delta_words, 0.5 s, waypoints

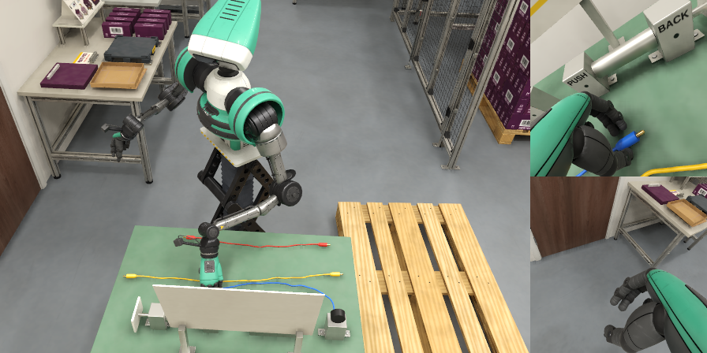R -588 1243 1523, -20 95 -25, -51 12 85, 27, tips 15 26 125, 24 68 126, 6 68 125, -10 40 66, -21 39 60. L -167 1366 948, -6 100 3, -15 -4 99, 24, tips 15 -26 124, 23 -66 124, 6 -65 124, -10 -41 66, -22 -39 60. Base. Camera 1380, 2 66 75, 100 -3 0

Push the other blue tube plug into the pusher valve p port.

R near 1 tipaway 0 close 1t500500500m500500500r500500500l500500500 L right 1 down 11 away 3 tipaway 1 close 9t500494500i500505501m500503502r500500500l501500500 B500500500
